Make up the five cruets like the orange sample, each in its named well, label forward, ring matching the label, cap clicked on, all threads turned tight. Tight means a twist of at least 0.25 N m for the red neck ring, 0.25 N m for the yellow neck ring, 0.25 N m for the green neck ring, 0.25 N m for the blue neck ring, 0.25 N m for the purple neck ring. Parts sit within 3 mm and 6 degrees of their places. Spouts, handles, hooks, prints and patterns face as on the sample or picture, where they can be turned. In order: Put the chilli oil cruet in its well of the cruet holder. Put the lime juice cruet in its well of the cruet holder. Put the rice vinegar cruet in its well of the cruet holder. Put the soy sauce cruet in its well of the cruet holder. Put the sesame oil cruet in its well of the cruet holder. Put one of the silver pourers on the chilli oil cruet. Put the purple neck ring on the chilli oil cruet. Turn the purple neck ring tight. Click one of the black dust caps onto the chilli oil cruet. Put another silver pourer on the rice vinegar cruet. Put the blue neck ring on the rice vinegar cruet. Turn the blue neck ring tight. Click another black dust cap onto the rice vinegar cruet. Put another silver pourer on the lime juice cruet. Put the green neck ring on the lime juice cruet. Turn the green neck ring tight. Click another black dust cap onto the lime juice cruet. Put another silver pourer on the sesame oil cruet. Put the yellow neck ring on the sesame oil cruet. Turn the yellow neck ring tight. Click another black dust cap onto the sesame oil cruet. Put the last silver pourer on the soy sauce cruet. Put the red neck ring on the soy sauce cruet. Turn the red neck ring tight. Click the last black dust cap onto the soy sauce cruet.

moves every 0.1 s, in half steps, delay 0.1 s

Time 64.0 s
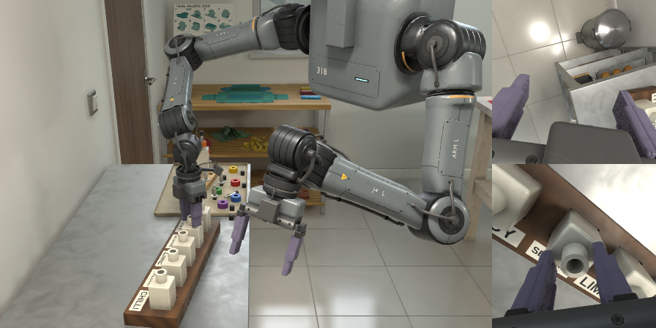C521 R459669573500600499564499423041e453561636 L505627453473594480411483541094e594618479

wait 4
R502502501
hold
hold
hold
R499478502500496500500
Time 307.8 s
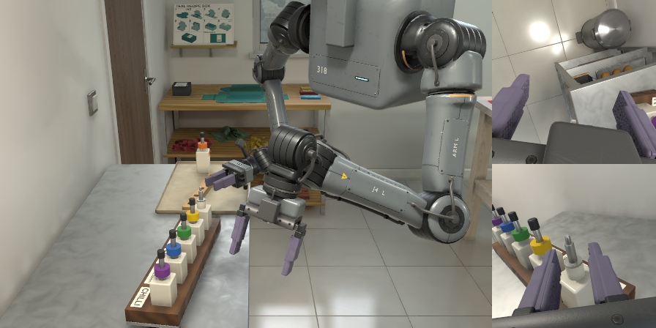C521 R471654610424513436435500576039e517579687 L505627452473594480411483541094e594617479

R515486580523500474500
R506492567520500477500
R502496549514500483500e436450489
R501498525507500492500
R500498508
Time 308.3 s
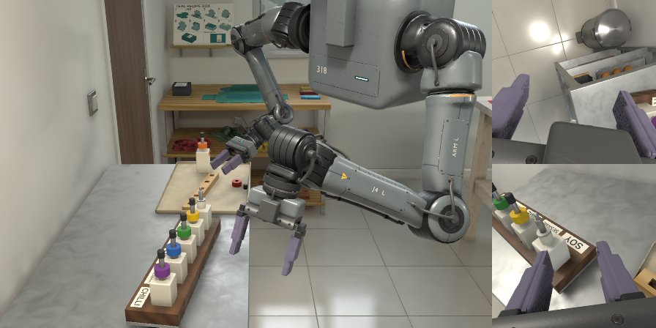C521 R475651629431542441435501576048e498556689 L505627453473594480411483541094e594617479

hold
hold
hold
R499502497502500501500
R501506496503498499500
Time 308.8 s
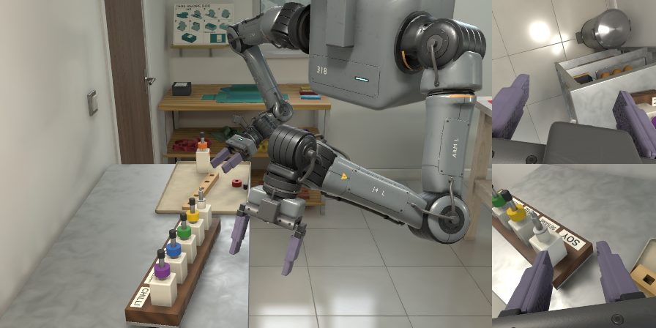C521 R475651630431543441435500576048e496555689 L505627453473594480411483541094e594617479

R502508492503494497500
R501512490505490497500
R502518488507488498500
R504522489509484497500e478498489
R504526489512482495500
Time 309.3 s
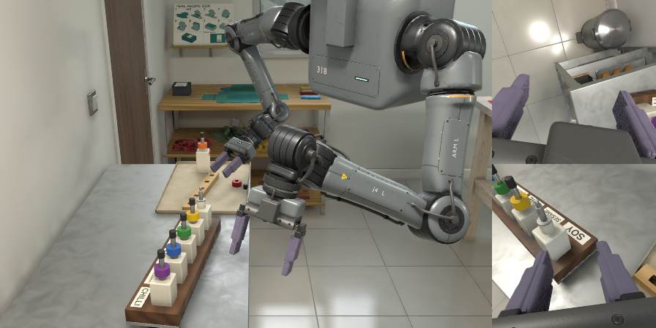C521 R476654628437547438429498571048e495555688 L505627453473594480411483541094e594617479

R500526492516480497500
R506530495518478495500
R504532501518476495500
R501532509520474496500
R498530518524474497500
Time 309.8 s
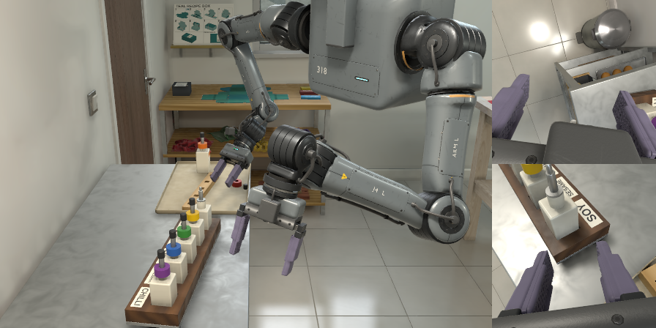C521 R476663627453560435416491553048e489552686 L505627452473594480411483541094e594617479

R497528529526474496500
R496528539528474496500
R493524550530476497500e485464493 Le499500502
R492520560531478495500e492462498
R490520579537476495500e498452499 Le501500503
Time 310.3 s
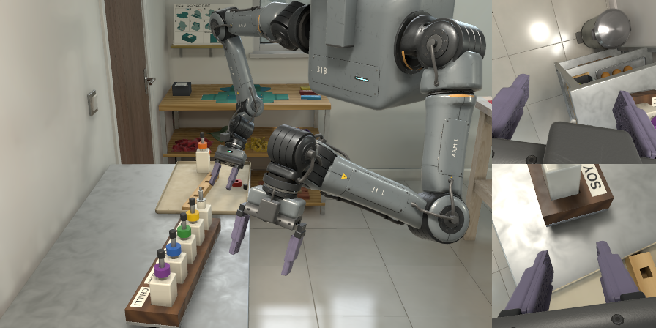C521 R476669635468575442406484530048e483545683 L505627453473594480411483542094e594617479

R489516597540476493500e502450501
R492508600537482495500e509454505
R496500593531486493500e513458506
R502496589530488492500e515462507
R506492590530492492500e519466508
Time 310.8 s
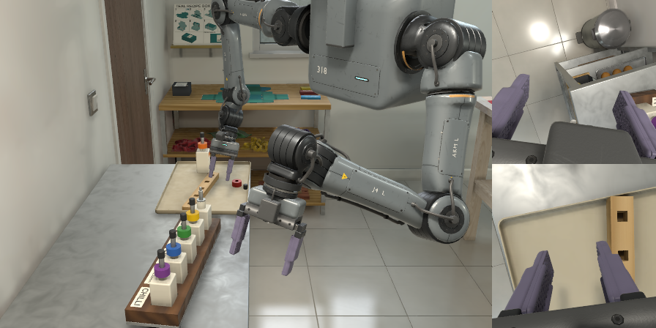C521 R474672660482592465402483507048e484533683 L505627452473594480411483541094e594617479

R511490587526494491500e520470508
R516488583523496493500e527476513
R520488577521498492500e529478513
R525488568518500491500e526482510
R527488561516500490500e526486510
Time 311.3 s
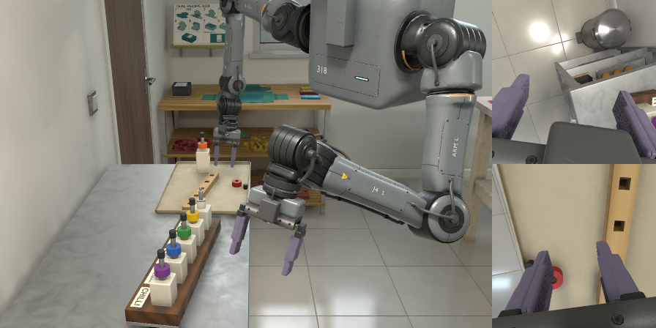C521 R478669683490599487401490500048e491525686 L505627453473594480411483541094e594617479

R528490553514500490500e524486510
R526492544511502491500e522492509
R527494535509502492500e522494509
R523496528508502494500e519496508
R517496520506502495500e515500507
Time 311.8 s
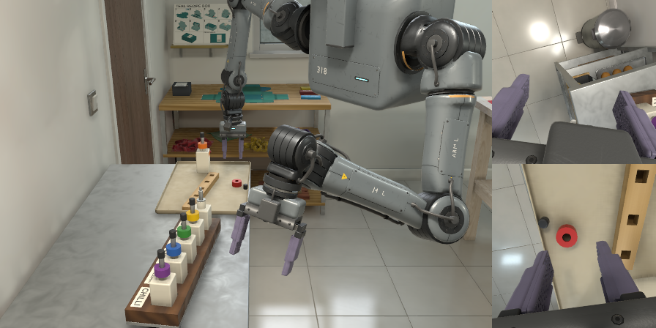C521 R485666696498600498400498500048e498522689 L505627453473594480411483541094e594618479

R512496514
R508498509501500498500
hold
hold
hold
R500504500
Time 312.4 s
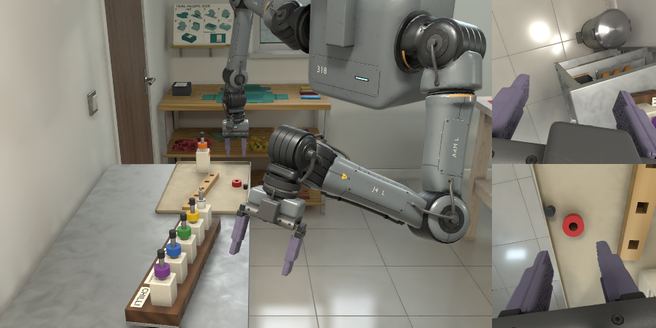C521 R488666699500600500400500501048e500522690 L505627453473594480411483541094e594617479

R498522499
R498544499e463540491
R499568497e445564483
R503582499e447582482
R503572499e462574482
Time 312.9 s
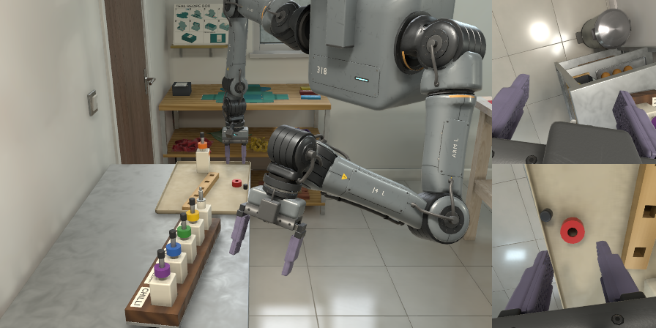C521 R487675699500600500400500501048e492531688 L505627453473594480411483541094e594618479

R500550500
R500526500
hold
hold
R499498502
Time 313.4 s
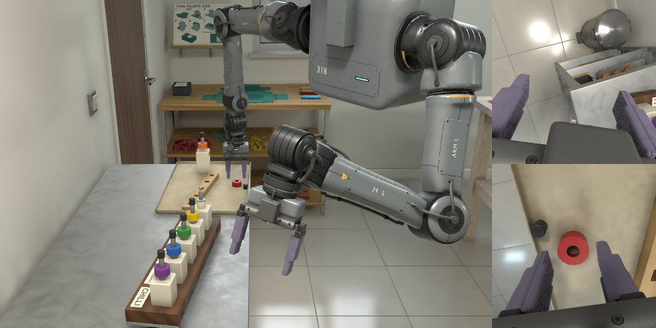C521 R488687699500600500400500501048e486543685 L505627452473594480411483541094e594618479

hold
hold
R500512500
R502526501
R503536499
R501536498
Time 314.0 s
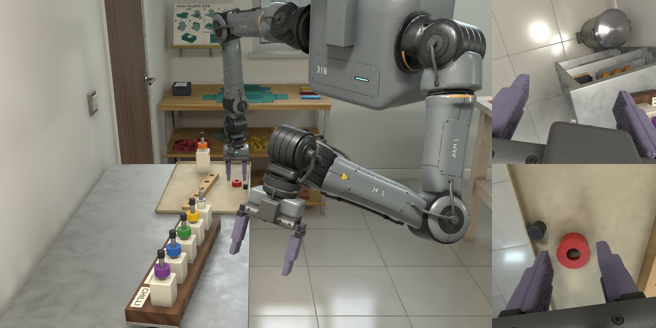C521 R488691699500600500400500501048e485546684 L505627453473594480411483541094e594618479

R501524498
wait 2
R500500500500500500460
R500500500500500500460
R500500500500500500460
hold
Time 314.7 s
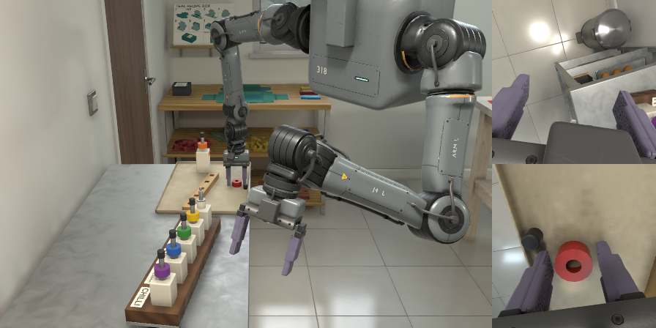C521 R488695699500600500400500501048e483552682 L505627452473594480411483541094e594618479

hold
R500500500500500500463
hold
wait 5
R501482498
R500460494500498500500
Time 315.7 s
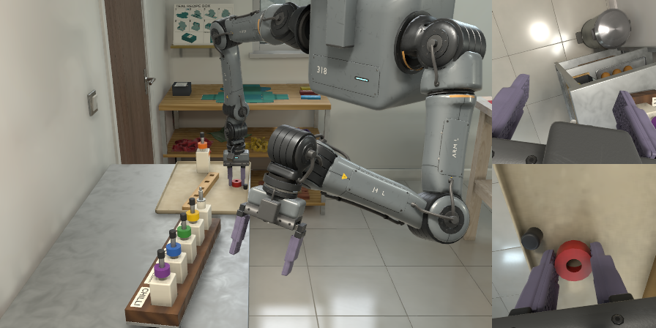C521 R488695699500600500400500501036e483552682 L505627453473594480411483541094e594618479

R493442477500492500500
R487436454500488500500
R480438429500484500500
R477446413500482500500
R475456404500480500500
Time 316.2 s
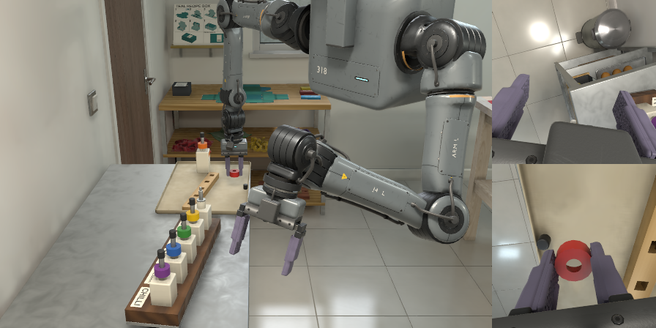C521 R485680689500600500400500492036e489535686 L505627453473594480411483541094e594618479

R476462402500480500500
R474464402499480497500
R474464402499480497500
R474466400500478500500
R474466400500478500500
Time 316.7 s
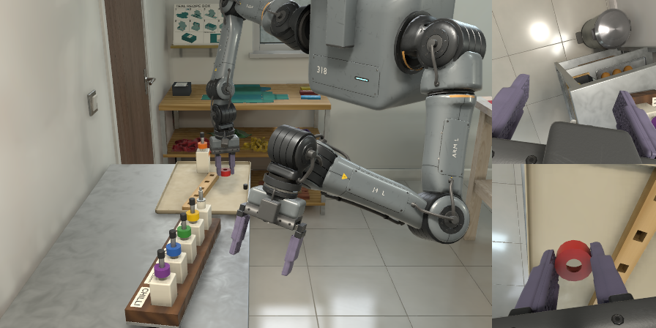C521 R478669662500600500404500473036e491529687 L505627453473594480411483541094e594618479

R474466402500480500500
R474464402500480500500
R476464401500478500500
R474464402500480500500
R474466402500482500500
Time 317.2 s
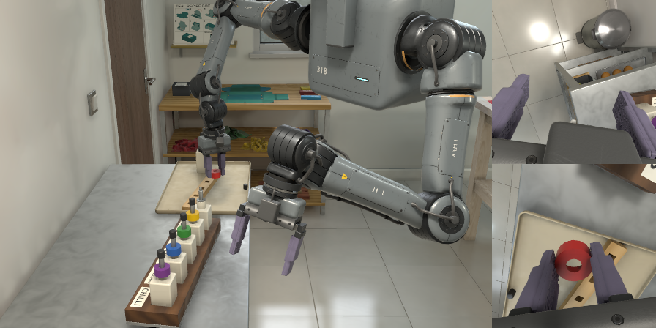C521 R472659634500600500412500453036e486535684 L505627453473594480411483541094e594618479

R474466402501482498500
R475468404500482500500
R476472409500484500500
R482486430500488500500
R488500452500494500500
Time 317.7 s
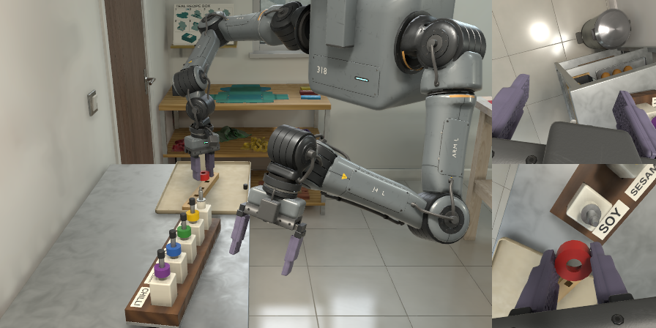C521 R465649607500600500421500439036e473550673 L505627453473594480411483541094e594618479

R495504475
hold
hold
hold
R503506499
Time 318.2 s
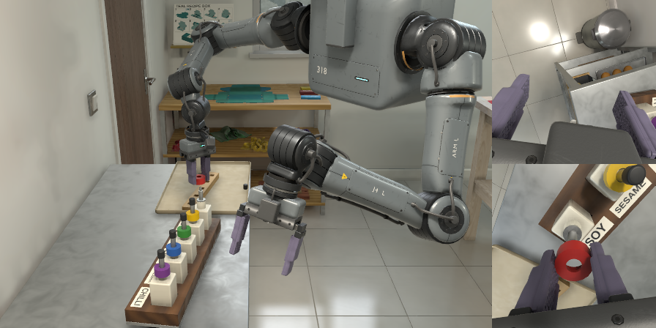C521 R463649600500600500423500437036e469555668 L505627453473594480411483541094e594618479

R505514497
R505524497
R503530499
R500534500
R500536500
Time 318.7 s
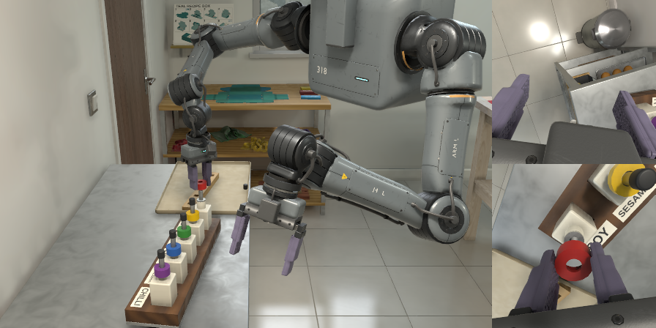C521 R464654600500600500423500437036e469557667 L505627453473594480411483541094e594618479

R498534499
R500534500
R502532501
R500526500
R500514500
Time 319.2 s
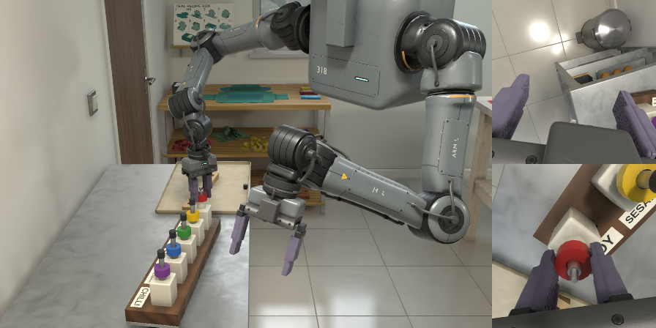C521 R464664600500600500423500437036e469561666 L505627453473594480411483541094e594618479

hold
hold
R502488501
R500456500
R498446499
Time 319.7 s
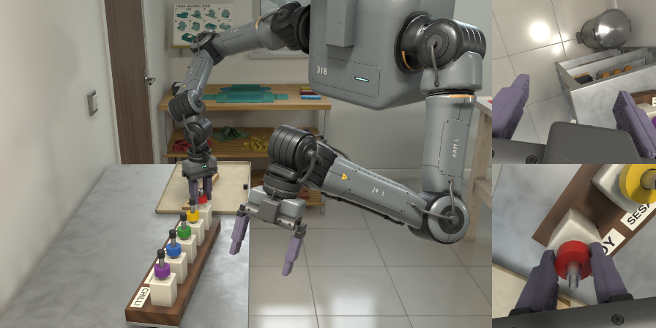C521 R464664600500600500423500437036e469561666 L505627452473594480411483541094e594618479

R500448500
R500452500
R499460502
R500478500
hold
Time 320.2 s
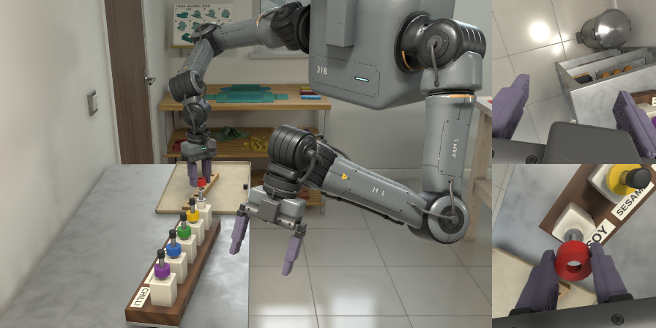C521 R464650600500600500423500437036e469556668 L505627453473594480411483541094e594618479

hold
R500500500
R500500500502500501500
R501506498509500505500e484510478
R501514498515500511500
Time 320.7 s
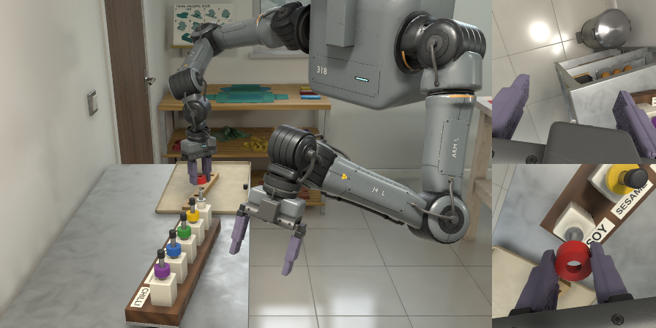C521 R464650600499600501423500437036e469556668 L505627453473594480411483541094e594618479

R499522497512500510500e479518466
R500530500
R499534502
R502536501
R501534498
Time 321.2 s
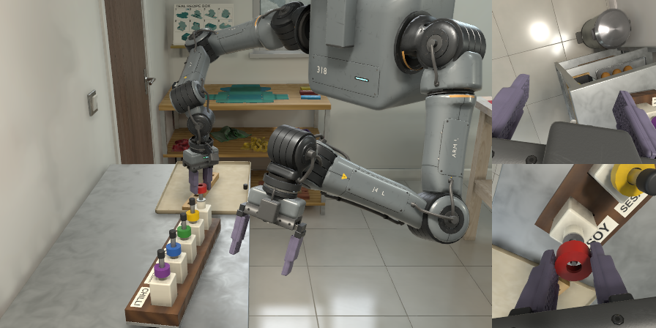C521 R464657600494600508423501437036e465560662 L505627453473594480411483541094e594618479

R500534500
R499532502
R502526501
R500514500
hold
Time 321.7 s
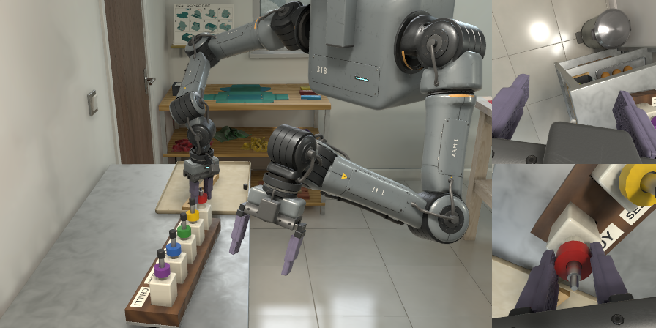C521 R464664599494599508423501437036e465563660 L505627453473594480411483541094e594617479

hold
hold
R499488502
R500464500
R499448502
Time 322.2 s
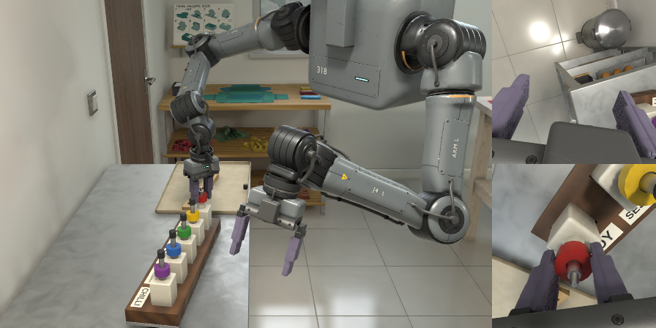C521 R464662600494600508423500437036e465563660 L505627452473594480411483541094e594618479

R500446500
R500452500
R500462500
R500478500
hold
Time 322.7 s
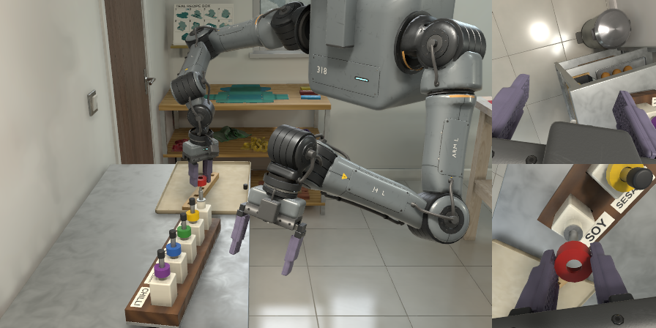C521 R464650600494600507423500437036e465558663 L505627453473594480411483541094e594618479

R500500500
hold
hold
R502504501495500496500
R502508501490500493500
R500508500488500490500
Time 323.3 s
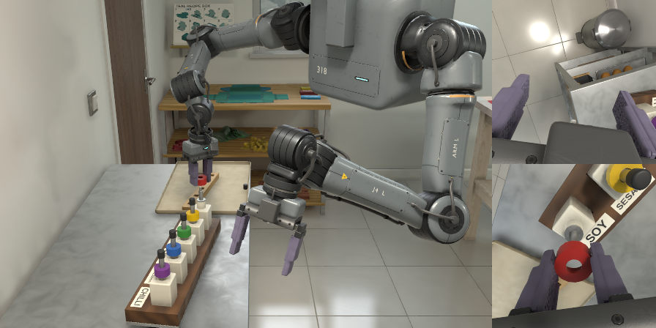C521 R464650600496600505423500437036e466557664 L505627452473594480411483541094e594618479

R498508499490500491500
R498518499493500496500
R500530500
R502536501
R500536500
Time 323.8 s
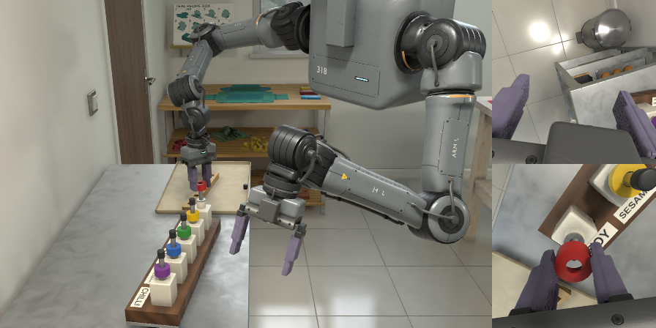C521 R464656600501600499423500437036e468556667 L505627453473594480411483541094e594618479

R500536500
R501534498
R500530500
R499526502
hold
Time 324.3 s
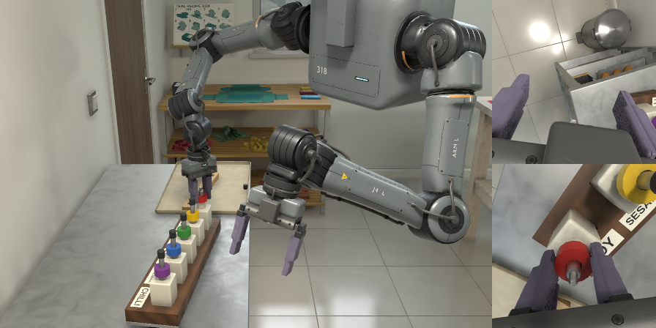C521 R464665600501600499422500437036e468560665 L505627452473594480411483541094e594618479

R502504501
hold
hold
R500500500501500498519
hold
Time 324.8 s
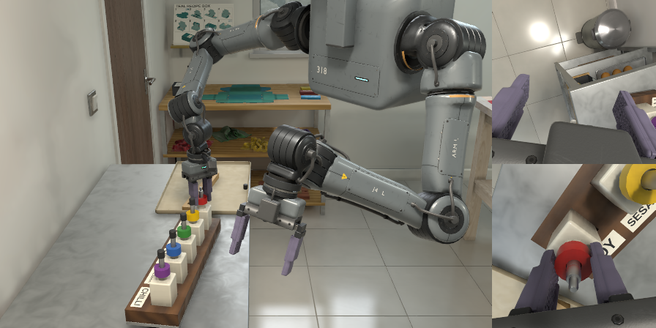C521 R464666600501600499423500437036e468561665 L505627452473594480411483541094e594618479

hold
hold
hold
R500500500
hold
R501496498501500503500
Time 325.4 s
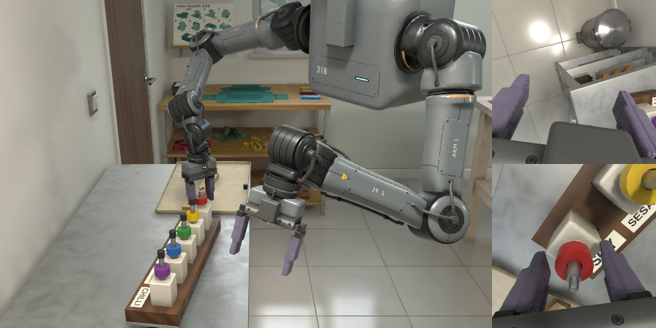C521 R464666600501600499423500437055e468561665 L505627453473594480411483541094e594618479

R501494498503500503460
R500496500501498503460
R500498500500500500460
R501500503500500500460
R500500500500500500462
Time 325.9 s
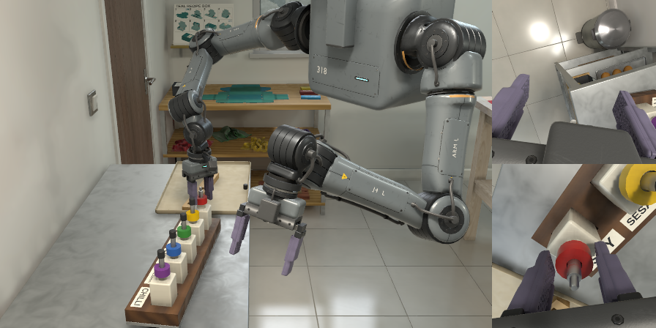C521 R464665600500600500423500437038e468561665 L505627453473594480411483541094e594618479

hold
hold
hold
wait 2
R500504500500516500500
R500506500500536500500
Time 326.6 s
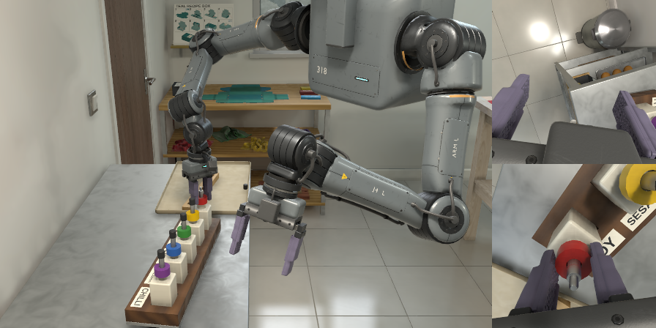C521 R464665600500600500422500438036e468561665 L505627453473594480411483541094e594618479

R500508500500564500500
R502508501500588500500
R502506501499600502500e500500500
R502506501499602502500
R502506501500602500500
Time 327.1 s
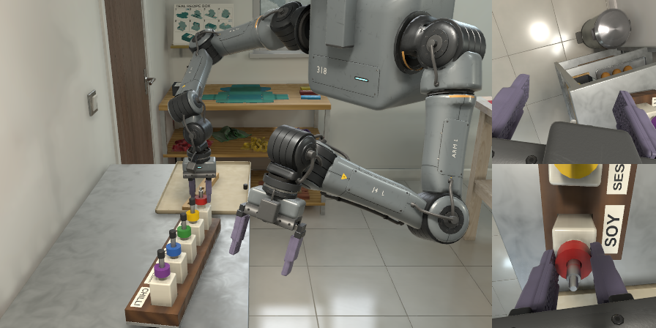C521 R464665599500600500400500507036e468561665 L505627453473594480411483541094e594618479

R502506501500600500500
R502506501500602500500
R502506501500602500500
R502506501500600500500
R502506501500602500500
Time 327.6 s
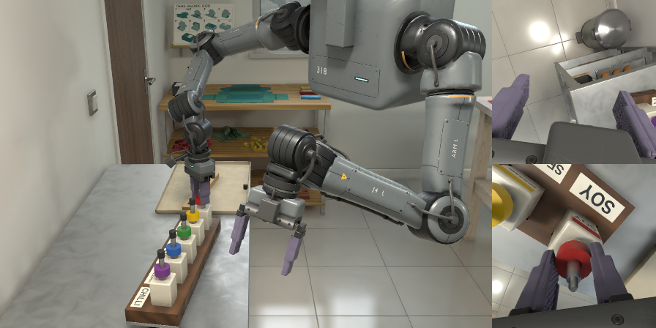C521 R464665600500600500448500585036e469562665 L505627453473594480411483541094e594618479

R502506501502602501500
R502506501502602501500
R502506501500602500500e499500497
R502506501500602500500
R503504499501600498500
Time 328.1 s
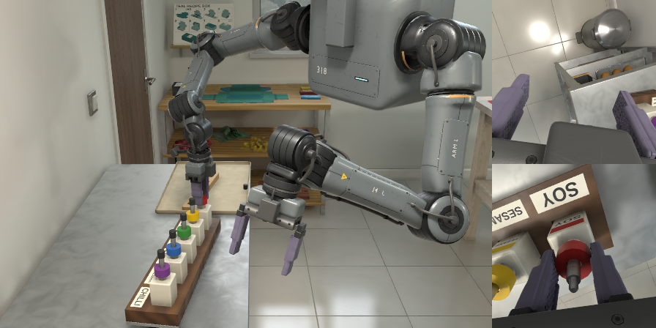C521 R464665600500600500541501591036e469563666 L505627453473594480411483541094e594618479

R503504499501602498500
R503504499500602500500
R503504499500600500500
R503504499501602498500
R503504499498602499500
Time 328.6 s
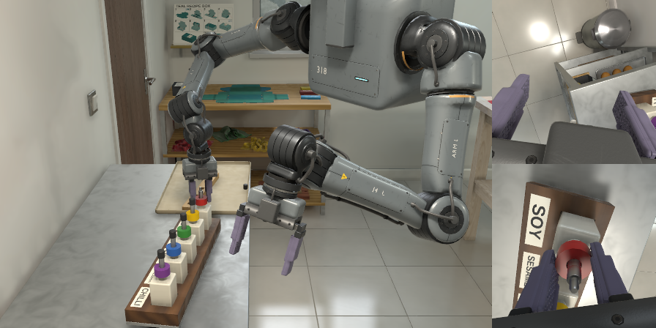C521 R464666600500600500598500519036e469564666 L505627453473594480411483541094e594618479

R502504501498602499500
R502504501499602497500
R503504499501600498500
R503502499500598500500
R500502500498588499500e500496500
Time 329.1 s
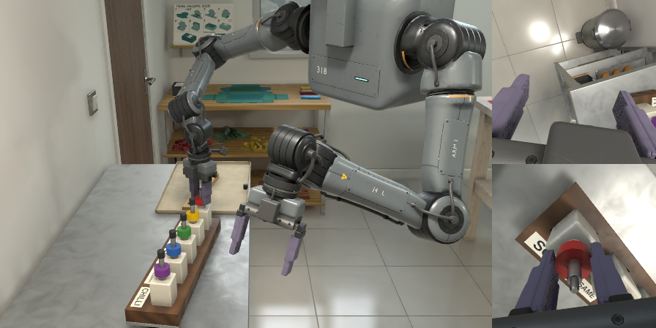C521 R464666600500600500572501430036e470565666 L505627453473594480411483541094e594618479

R500502500498570499512
R500502500500540500500
hold
hold
hold
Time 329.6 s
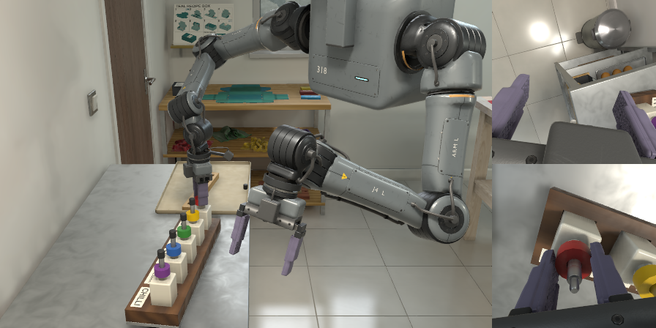C521 R464666600500600500536500407039e470565666 L505627452473594480411483541094e594617479

hold
R501500498500496500500
R500500500500484500500
R500500500500464500500
R500500500500436500500
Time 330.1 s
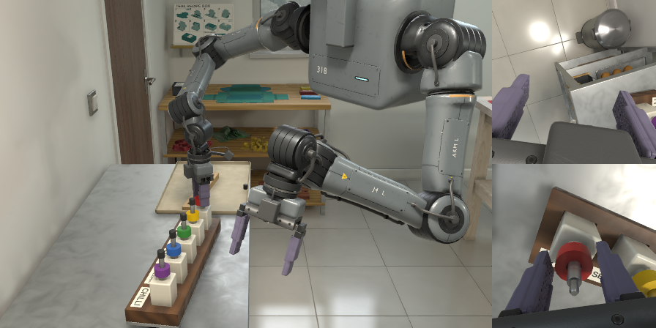C521 R464666600500600500545500411048e470565666 L505627453473594480411483541094e594617479

R500500500500410500500
R500500500500398500500
R500500500500396500500
R500500500500396500500
R500500500500396500500
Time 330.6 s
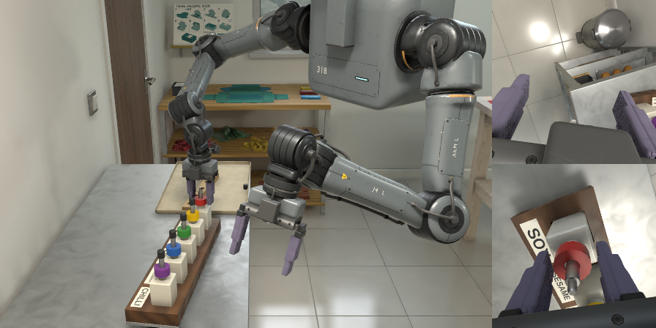C521 R464666600500600500598500478048e470565666 L505627453473594480411483541094e594617479

R500500500500396500500
R500500500500398500500
R500500500500398500500e493490496
R499500502500396500500
R498498499500396500500
